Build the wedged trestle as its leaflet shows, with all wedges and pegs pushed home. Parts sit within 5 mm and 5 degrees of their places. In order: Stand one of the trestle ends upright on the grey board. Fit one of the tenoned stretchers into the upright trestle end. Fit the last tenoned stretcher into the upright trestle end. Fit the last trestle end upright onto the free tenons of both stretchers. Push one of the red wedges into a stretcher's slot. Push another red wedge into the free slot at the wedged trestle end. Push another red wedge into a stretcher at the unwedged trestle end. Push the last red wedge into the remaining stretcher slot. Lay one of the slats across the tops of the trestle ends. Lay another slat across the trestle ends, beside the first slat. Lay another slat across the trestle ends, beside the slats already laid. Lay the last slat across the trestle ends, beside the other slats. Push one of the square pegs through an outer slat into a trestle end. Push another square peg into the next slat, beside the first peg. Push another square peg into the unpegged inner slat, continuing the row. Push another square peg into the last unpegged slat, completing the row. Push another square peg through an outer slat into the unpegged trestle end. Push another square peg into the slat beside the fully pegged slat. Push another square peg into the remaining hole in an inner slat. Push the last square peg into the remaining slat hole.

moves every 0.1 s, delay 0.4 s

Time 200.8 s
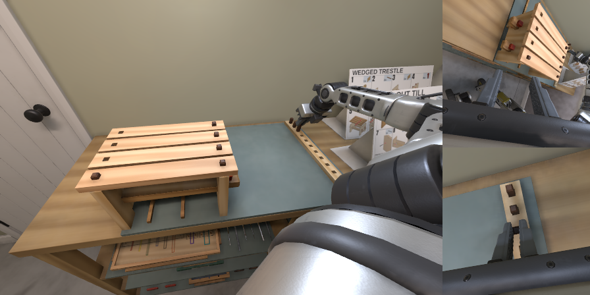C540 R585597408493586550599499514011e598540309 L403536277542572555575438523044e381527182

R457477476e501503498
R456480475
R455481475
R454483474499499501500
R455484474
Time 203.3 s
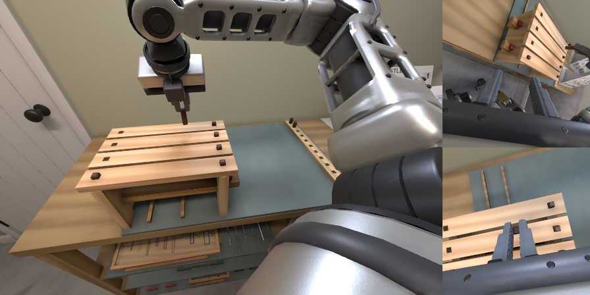C540 R471547340493586550599499514011e546506335 L403536277542572555575439523044e381527182

R453503474
R454510476500500500500
R458516479e458505481
R474513488e475503487
R491507497
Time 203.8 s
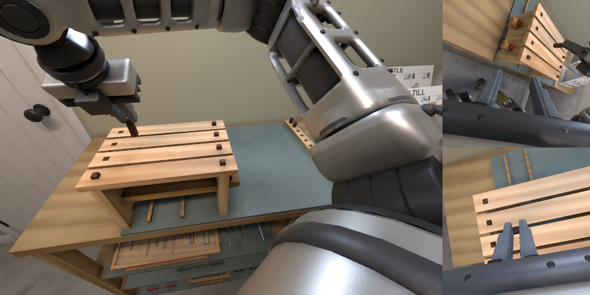C540 R443546323493586550599499514011e512499328 L403536277542572555575439523044e381527182

R499502501
hold
hold
hold
R502507501500500501500
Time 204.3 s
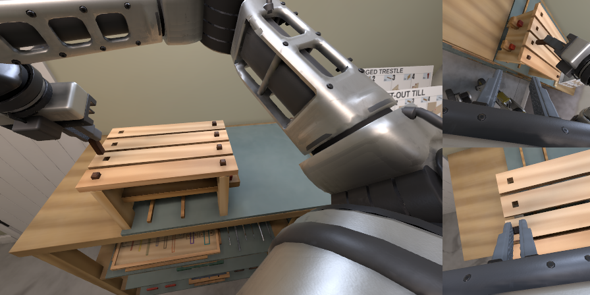C540 R431552318493587550599500514011e499501322 L403536277542572555575439523044e381527182

R503513501500500502500
R502515501
R501514500
R500515500
R501517500
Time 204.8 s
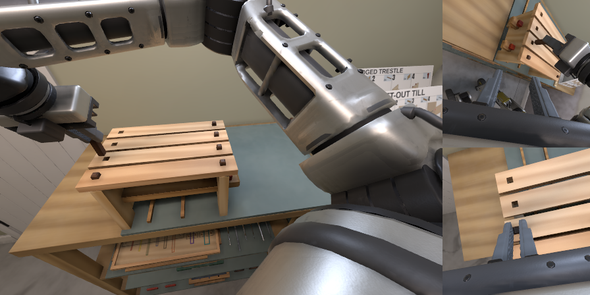C540 R432554318492586550599501514011e500502323 L403536277542572555575438523044e381527182

R501517500
R500515500
R500509500
hold
hold
